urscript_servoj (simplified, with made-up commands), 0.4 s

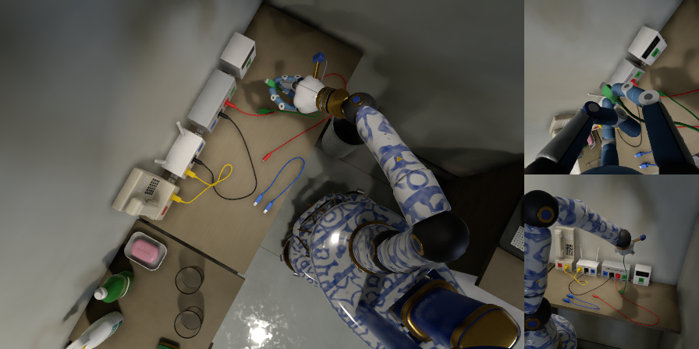R joints 43 3 24 119 -105 -34 -99, 580 -42 307, 78 31 -55, -51 -21 -83, 21, tips 0 29 102, 13 1 146, -13 1 146. Torso joints 529. Base. Camera 332 203 1360, 9 -7 -99, -64 -77 -1
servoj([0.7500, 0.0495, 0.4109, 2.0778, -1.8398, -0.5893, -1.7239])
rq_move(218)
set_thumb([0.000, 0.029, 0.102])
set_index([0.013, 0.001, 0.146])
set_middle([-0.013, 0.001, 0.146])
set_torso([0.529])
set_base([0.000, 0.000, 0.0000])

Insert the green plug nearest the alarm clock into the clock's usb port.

servoj([0.7526, 0.0497, 0.4073, 2.0882, -1.8416, -0.5915, -1.7322])
rq_move(245)
set_thumb([0.000, 0.029, 0.103])
set_index([-0.006, -0.002, 0.137])
set_middle([0.006, -0.002, 0.137])
set_base([0.000, 0.000, 0.0001])
